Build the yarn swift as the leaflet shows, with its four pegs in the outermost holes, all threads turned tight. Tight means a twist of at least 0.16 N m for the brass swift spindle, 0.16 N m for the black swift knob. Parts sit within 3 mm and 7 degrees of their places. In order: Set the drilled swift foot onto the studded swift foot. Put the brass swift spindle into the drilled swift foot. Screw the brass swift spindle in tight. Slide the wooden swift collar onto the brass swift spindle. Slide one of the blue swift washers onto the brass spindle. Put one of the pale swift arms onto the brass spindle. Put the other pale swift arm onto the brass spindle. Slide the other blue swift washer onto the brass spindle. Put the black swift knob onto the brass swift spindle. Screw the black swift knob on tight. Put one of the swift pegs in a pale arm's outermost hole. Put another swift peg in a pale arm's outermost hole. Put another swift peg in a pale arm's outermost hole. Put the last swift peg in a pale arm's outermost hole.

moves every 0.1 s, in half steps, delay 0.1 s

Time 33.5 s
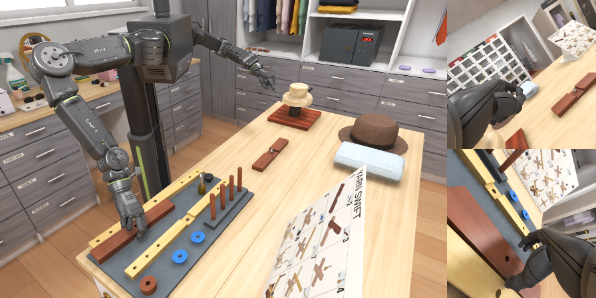C533 R433651374480595477576501435058t512503605i520574605m505574605r492534555l482533550e387549422 L552613539520590461436542564000t528434579i524411604m504467554r492468549l482468546e499584640

R519500486
R516500487t501504500
R511500490t502506500
Rt502507500
Rt502508500
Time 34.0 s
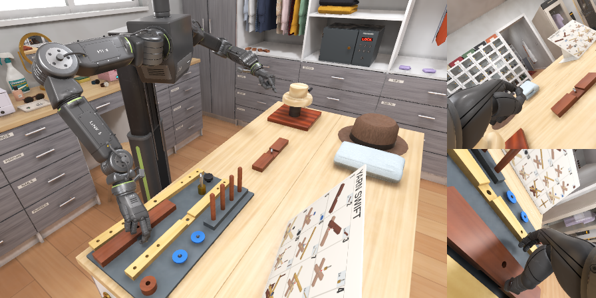C533 R437652371479595477576501435061t511500604i520574605m505574605r492534555l482533550e391549419 L552613539520590461436542564000t528434579i524411604m504467554r492468549l482468546e499584640

Rt503508501
Rt503508501
Rt503508501
R500500500
R497496498t503509500
R489492498498498499500
